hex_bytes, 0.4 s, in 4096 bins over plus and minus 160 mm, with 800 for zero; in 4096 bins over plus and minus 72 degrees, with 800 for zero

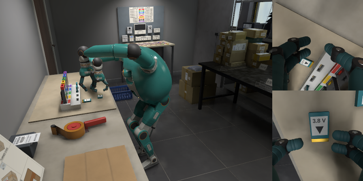R -302 584 1414, 0 100 -1, -99 -1 -16, 44, tips 0 -32 130, 12 30 131, -12 30 131. L -319 458 1167, 1 100 1, -77 1 -64, 23, tips 0 21 145, 12 -20 146, -12 -20 146. Base. Camera 637, -1 38 92, 100 3 0

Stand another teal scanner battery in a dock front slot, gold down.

800800800800800800A56800800800800800800800800800800800800800800800D088008008008008008008008008007FD7F17FC
